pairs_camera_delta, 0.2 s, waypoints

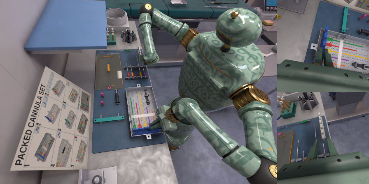R 40 -248 966, -17 -22 96, 98 -8 16, 30. L 70 171 653, -61 52 60, -16 -82 55, 7. Base. Camera 727, 9 -57 -82

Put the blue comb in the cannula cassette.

R: position x=+0 y=+0 z=+0 | L: position x=-3 y=+6 z=+7 rotation rx=+0.0 ry=-0.1 rz=+0.0 grip=-7 | base forward=+0 left=+0 turn_left=+0.0
